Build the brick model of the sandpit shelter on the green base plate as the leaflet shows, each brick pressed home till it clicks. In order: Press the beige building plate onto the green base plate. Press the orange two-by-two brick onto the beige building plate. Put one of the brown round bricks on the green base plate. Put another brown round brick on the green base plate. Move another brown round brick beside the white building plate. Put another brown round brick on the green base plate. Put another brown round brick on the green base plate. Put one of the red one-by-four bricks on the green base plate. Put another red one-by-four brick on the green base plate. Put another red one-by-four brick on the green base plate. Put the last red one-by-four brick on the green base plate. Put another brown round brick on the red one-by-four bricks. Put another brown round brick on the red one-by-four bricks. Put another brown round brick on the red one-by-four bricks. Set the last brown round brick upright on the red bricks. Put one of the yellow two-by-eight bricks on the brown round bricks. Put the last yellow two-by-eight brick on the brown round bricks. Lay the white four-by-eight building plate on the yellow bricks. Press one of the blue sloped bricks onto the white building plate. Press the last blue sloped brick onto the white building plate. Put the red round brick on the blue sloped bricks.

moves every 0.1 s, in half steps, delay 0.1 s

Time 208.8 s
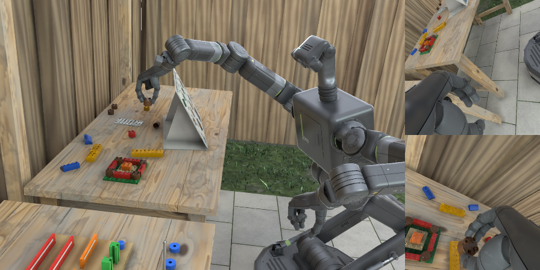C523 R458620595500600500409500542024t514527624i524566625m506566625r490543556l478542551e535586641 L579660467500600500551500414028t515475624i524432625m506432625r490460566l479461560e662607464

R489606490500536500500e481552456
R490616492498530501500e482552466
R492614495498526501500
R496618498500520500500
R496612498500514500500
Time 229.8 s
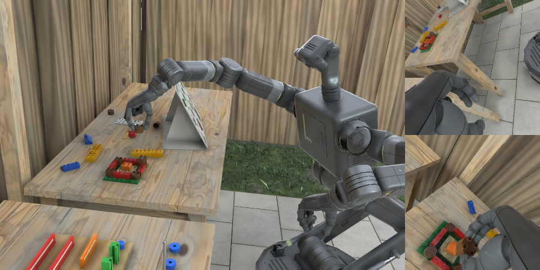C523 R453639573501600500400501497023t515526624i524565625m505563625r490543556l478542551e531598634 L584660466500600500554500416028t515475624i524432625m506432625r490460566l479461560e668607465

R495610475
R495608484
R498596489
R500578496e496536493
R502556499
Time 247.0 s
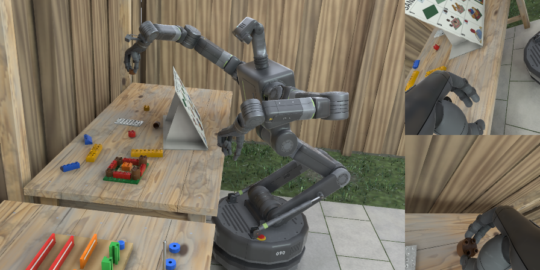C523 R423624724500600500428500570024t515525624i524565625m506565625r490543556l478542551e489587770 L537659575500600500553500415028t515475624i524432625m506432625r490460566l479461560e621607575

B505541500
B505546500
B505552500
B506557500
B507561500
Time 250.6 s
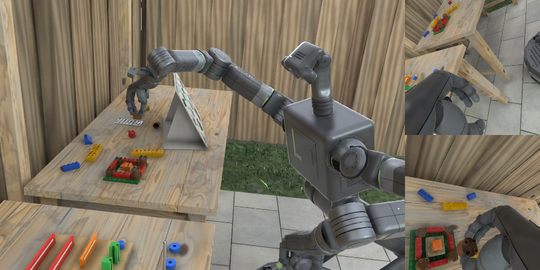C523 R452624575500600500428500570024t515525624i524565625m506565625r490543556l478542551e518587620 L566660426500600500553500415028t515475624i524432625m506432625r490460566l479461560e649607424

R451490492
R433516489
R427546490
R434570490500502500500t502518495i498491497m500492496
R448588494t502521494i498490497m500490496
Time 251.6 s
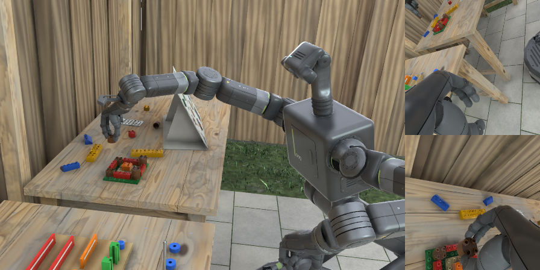C523 R430648571501600500429500570024t515525624i524565625m506565625r490543556l478542551e510603603 L565659426500600500553500415028t515475624i524432625m506432625r490460566l479461560e649607425

R494590501
R497574502
R501552502
R503534501
R502514503
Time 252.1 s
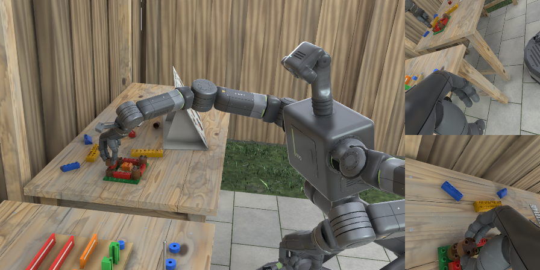C523 R428669570500600500429500570024t515525624i524565625m506565625r490543556l478542551e508614603 L565660426500600500553500415028t515475624i524432625m506432625r490460566l479461560e649607425

R502504503
hold
hold
R501502502499500503500e500496496
R499506503
R501508502
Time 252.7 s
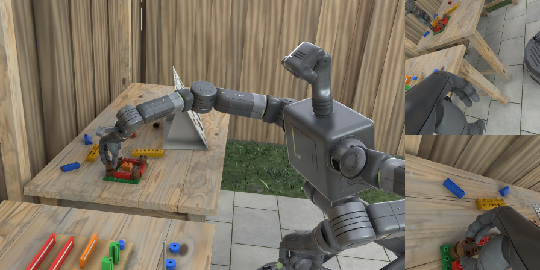C523 R428672570500600500429500570024t515525624i524565625m506565625r490543556l478542551e508615603 L565660426500600500553500415028t515475624i524432625m506432625r490460566l479461560e649607424

R501506502501500502500
R501508502
R501508502
R502512503
R502516503t502518495i499491497m500491496
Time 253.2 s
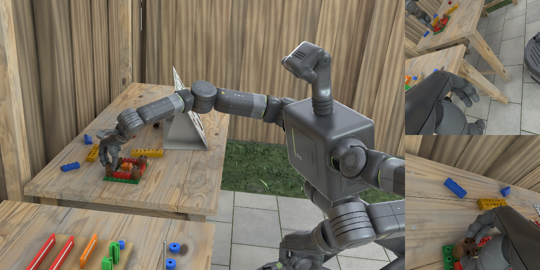C523 R428673570498600501429498570024t515525624i524565625m506565625r490543556l478542551e508615603 L566660426500600500553500415028t515475624i524432625m506432625r490460566l479461560e649607424

R502522503t502520494i499489497m500490496
R501526502t502523493i498489496
Rm500490496
hold
hold
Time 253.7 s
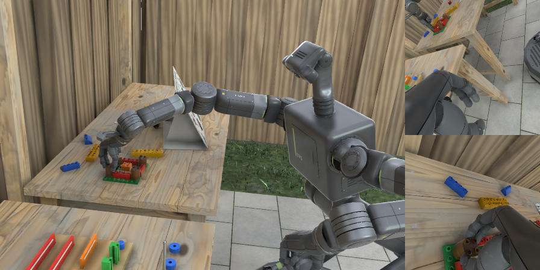C523 R428675570498600500429498570024t515525624i524564625m506564624r490543556l478542551e507616603 L566660426500600500553500415028t515475624i524432625m506432625r490460566l479461560e649607424

R502510503t501512498i499495499m500495499 L499476503
R502504503t501500500i500500501m500500501 L503454505
R502502503t500499500i500501500m500501500 L510424508500498500500
R504498502t500499500i500501500m500501500 L520408514500496500500
R504488502t500498500i500502500m500502500 L535396524500492500500e533450532
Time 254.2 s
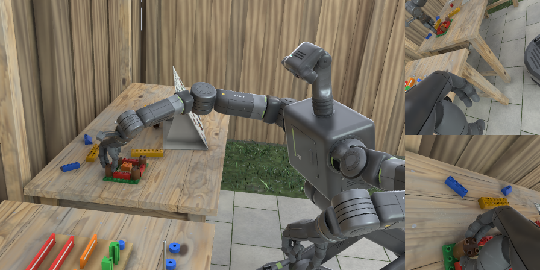C523 R427675570499600500429499570027t515524624i524566625m506565625r490543556l478542551e507616603 L567650427500600500554500416028t515475624i524432625m506432625r490460566l479461560e650606425

R504472502t500497500i500503500m500503500 L548396534500488500500e547458537
R502444503t500493500i500509500m500509500r500500503l500499503 L563404544500484500500e563470544
R504420502t500495500r500499504 L575416551500484500500e570490544
R505400501500496500500m500506500r500498507l501498506 L586432556500482500500e579496555
R509388504500494500500 L590442561500480500500e584510559
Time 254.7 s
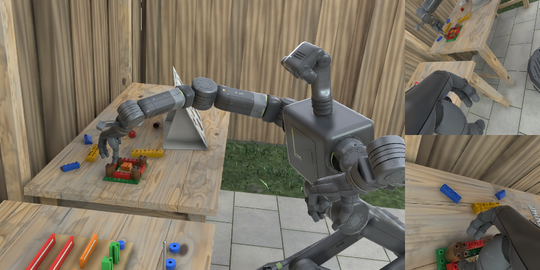C523 R428664571498600500429499570042t515517624i524575625m506574625r490542559l478541554e508612604 L580628436499600500563500422028t515475624i524432625m506432625r490460566l479461560e663597434

R513380506500490500500i500501500m500501501r499501503l500500503 L593454563502478499500e585518566
R517380506500486500500r500500502l500500502 L595464567502478499500e582532568
R524382505499480498500r500500502l500500502 L598472567501476497500e576554562
R527382507500476500500 L598480567499476498500e565576550
R536384509500470500500r500499501 L586488558500480500500e547582532
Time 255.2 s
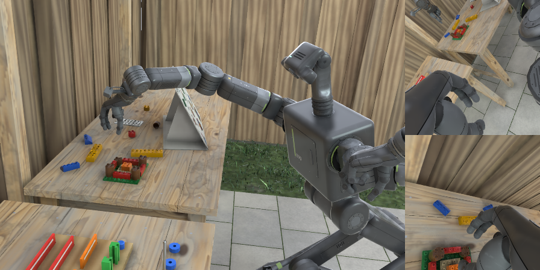C523 R432636571499600500421499561044t515517624i524576625m506576626r490541565l478539559e512599607 L603619451500600500577500436028t515475624i524432625m506432625r490460566l479461560e683604450

R541390511500464500500r500499501 L569494545502484499500e530572519
R546404510499462498500 L540496528e511542507
R546418510499460498500 Le503516501
R547432512499460498500
R548438511500458500500 L498498501500500500500
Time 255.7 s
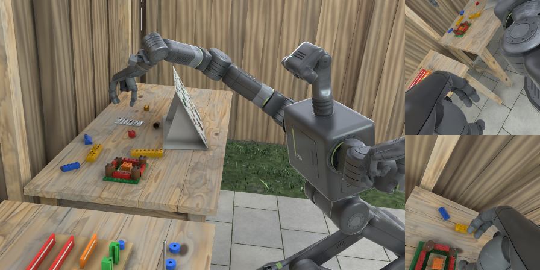C523 R442612573499600500406499535044t515517624i524576625m506576626r490540566l478540559e518587618 L615618458500600500582500443028t515475624i524432625m506432625r490460566l479461560e690618456

R548450511500458500500 L501498502
R548456511500458500500e523488551
R548464511499458498500
R548470511499460498500
R548476511499460498500
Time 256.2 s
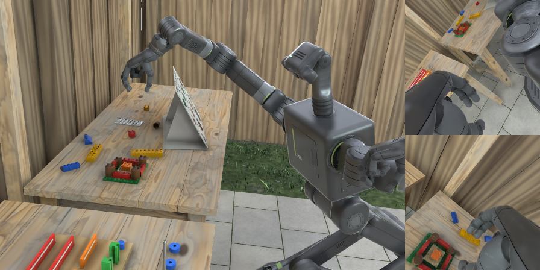C523 R453601575499600500400499500044t515517624i524576625m506576626r490540566l478540559e523584631 L615618458500600500582500443028t515475624i524432625m506432625r490460566l479461560e690618455

R546480510499460498500
R540486509500464500500
R532490507500472500500
R519496505500484500500
hold
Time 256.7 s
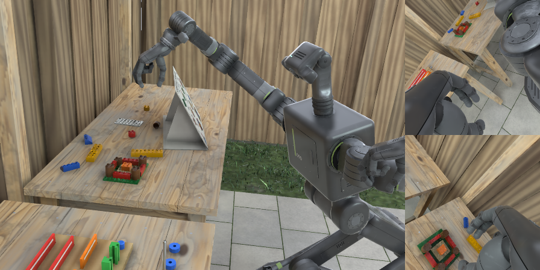C523 R463598577499600500404499472044t515517624i524576625m506576626r490540566l478540559e526586641 L615618458500600500582500443028t515475624i524432625m506432625r490460566l479461560e690618455

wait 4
R500500500
hold
R498500501
hold
hold
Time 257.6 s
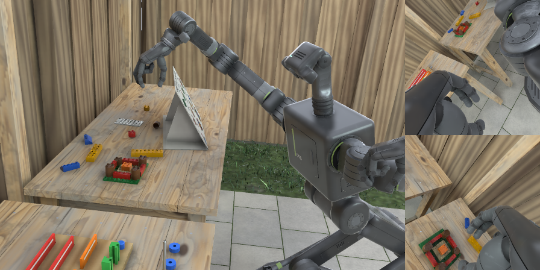C523 R463598577500600499404499471044t515517624i524576625m506576626r490540566l478540559e527587641 L614618458500600500582500443028t515475624i524432625m506432625r490460566l479461560e690618455

hold
hold
B503496494
B508489484
B514481471
R493504509499500498500 B519473460
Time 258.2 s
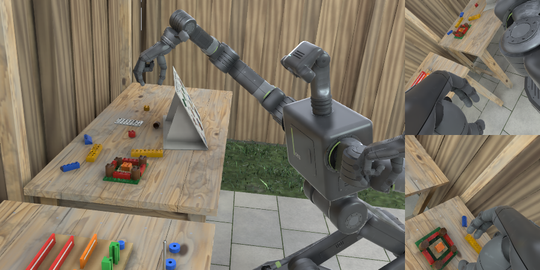C523 R462597583499600500404499474044t515517624i524576625m506576626r490540566l478540559e526587644 L610618460499600501581501441028t515475624i524432625m506432625r490460566l479461560e687618456

B524466448
B528460439
B532454431
B534450425
B536446420
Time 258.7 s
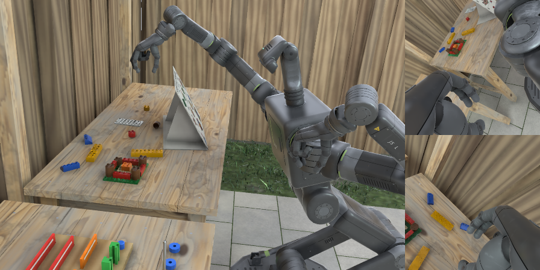C523 R452598631500600500400500494044t515517624i524576625m506576626r490540566l478540559e528587675 L572618481500600500567500426028t515475624i524432625m506432625r490460566l479461560e650617460

B537444416
B537443416
B536444418
B535446420
R504496500 B534450425
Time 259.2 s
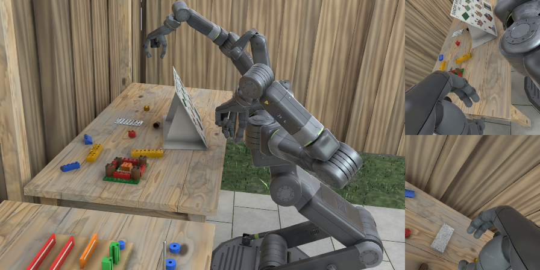C523 R455598702500600499403500523044t515517624i524576625m506576626r490540566l478540559e541587722 L527618524500600500543500410028t515475624i524432625m506432625r490460566l479461560e596617480

B531454431
B528460440
B523467449
B519474460
B513481472
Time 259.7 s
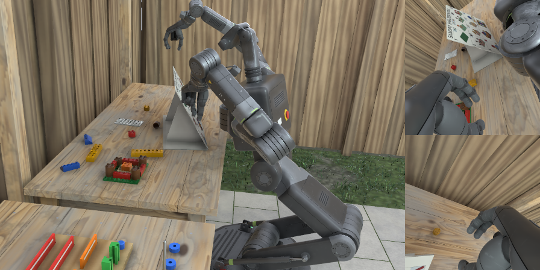C523 R472598754500600499410500544044t515517624i524576625m506576626r490540566l478540559e561587755 L503617564500600500522500402028t515475624i524432625m506432625r490460566l479461560e559618507

B508489484
hold
hold
hold
hold
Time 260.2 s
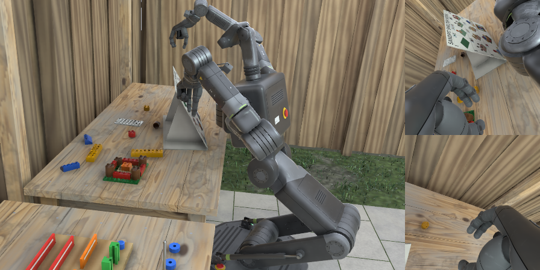C523 R476598761499600500412500547044t515517624i524576625m506576626r490540566l478540559e567587762 L500618571500600500518500402028t515475624i524432625m506432625r490460566l479461560e551618515

hold
hold
hold
hold
hold
Lt500503501i500496501m500503499
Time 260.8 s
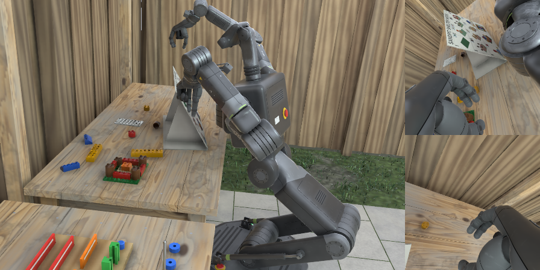C523 R476598762500600500412500547044t515517624i524576625m506576626r490540566l478540559e566587762 L499618571500600500518500402028t515475624i524432625m506432625r490460566l479461560e551618515

Lt500514502i498484502m499515488
Lt500525502i495472501m499521472
Lt500529499i495473499m500518460
Lt500523496i494480496m501509469
Lt500513497m501503481
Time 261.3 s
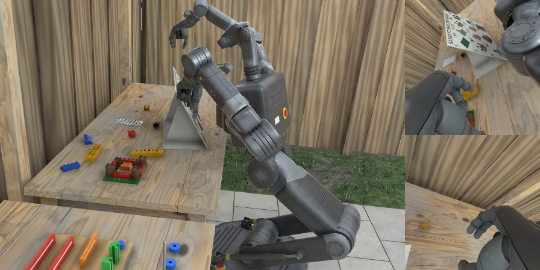C523 R476598762500600500412500547044t515517624i524576625m506576626r490540566l478540559e566587762 L499618571500600500518500402060t515503626i519401626m505455588r490460566l479461560e551618515

Lm500501491
Li499499499m500500495
hold
Le478518494
Le453536488
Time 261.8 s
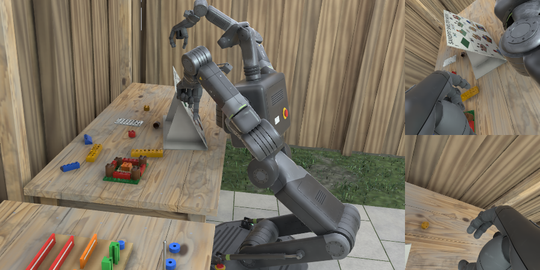C523 R476598762500600500412500547044t515517624i524576625m506576626r490540566l478540559e566587762 L499618571500600500518500402071t515512623i516395624m506456575r490460566l479461560e551618515

Le436546487
Le436544489
Le431542494
Le433538498
Le437534500
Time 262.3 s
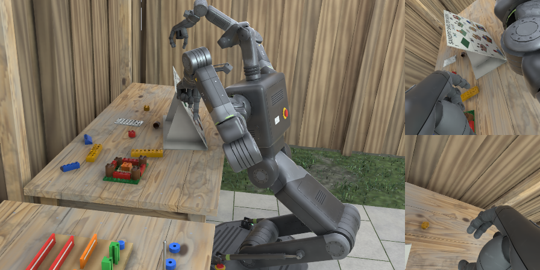C523 R476598762500600500412500547044t515517624i524576625m506576626r490540566l478540559e566587762 L499618571500600500518500402072t515512623i516395623m506456575r490460566l479461560e538627513

Le439528503
L499494505t500491501i499511502e442520504
L491484517t500486501i499517502e439500506
L480472533501502497500t500485501i500517501e435474508
L464470556500504496500t500487500i500512500e418460514
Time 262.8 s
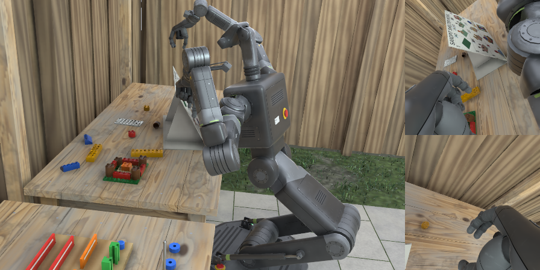C523 R476598762500600500412500547044t515517624i524576625m506576626r490540566l478540559e566587762 L498616572500600500518500402054t515501624i515409625m506456575r490460566l479461560e523633513

L453474577501506495500t500487500i500512500
L445482591501508495500t500488500i500506500
L440484598501508495500t500495500i500505500
L439490601501508495500t500497500
L440492603501506495500t500501500i500502500e390478565
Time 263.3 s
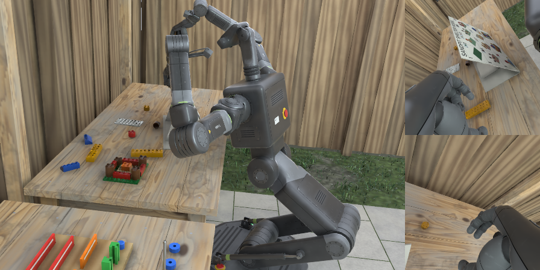C523 R476598762500600500412500547044t515517624i524576625m506576626r490540566l478540559e566587762 L485611592505600500513500401031t515485624i515422625m506456575r490460566l479461560e499623520

L444496601501506495500t501493499i501509499m500500498r500499498l500499498e403478567
L445498603501508495500t500501500i500501500m500500499r500499500l500500499e412480571
L446502604501508495500t500499500i500498500e419482578
L446504604501508495500t500502500m500500501r500500501l500500501
L448504605501508495500
